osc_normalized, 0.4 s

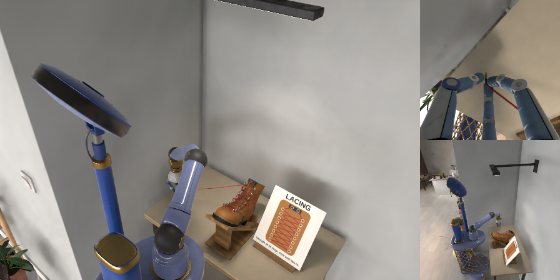R 475 357 857, -1 -1 -100, 26 -96 0, 5, tips 0 -21 147, 6 0 141, -5 0 141. Base. Camera -517 -618 2174, 65 50 -57, 62 -79 2

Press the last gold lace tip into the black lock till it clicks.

[-0.008, 0.032, -0.013, 0.000, 0.000, 0.000, 0.97, 0.000, 0.000, 0.000, 0.000, 0.000, 0.000, 0.000, 0.000, 0.000, 0.000, 0.000, 0.000]
